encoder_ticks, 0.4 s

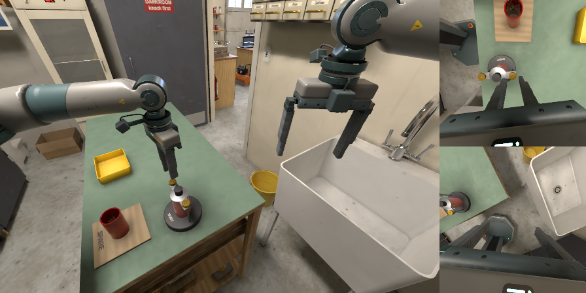R joints 120 42 -92 115 -62 97 -106, 488 -188 1181, 0 0 -100, 0 -100 0, 128. L joints 102 43 -92 116 -79 92 -152, 533 196 1040, 0 0 -100, 70 71 0, 35. Torso joints 700. Base. Camera 143 6 1440, 80 6 -60, 7 -100 0
3414,2523,1003,3355,1343,3150,848,128,3208,2538,1003,3367,1144,3091,322,35,700,0,0,2048

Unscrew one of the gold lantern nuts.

3414,2523,1003,3355,1343,3150,847,128,3167,2544,987,3387,1093,3063,334,35,700,0,0,2048
